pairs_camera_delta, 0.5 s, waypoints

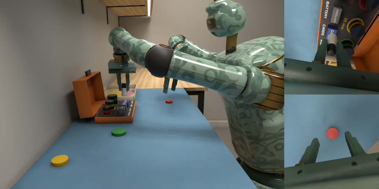R 137 -26 1062, -13 92 37, 67 -20 72, 60. L -79 -30 922, 3 91 42, -100 2 4, 22. Base. Camera 1087, -3 -97 -24

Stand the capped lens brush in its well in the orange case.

R: position x=+0 y=+0 z=+0 rotation rx=-0.1 ry=+0.0 rz=+0.0 | L: position x=+5 y=+10 z=+76 rotation rx=+0.5 ry=-0.2 rz=+0.7 grip=-12 | base forward=+0 left=+0 turn_left=+0.0
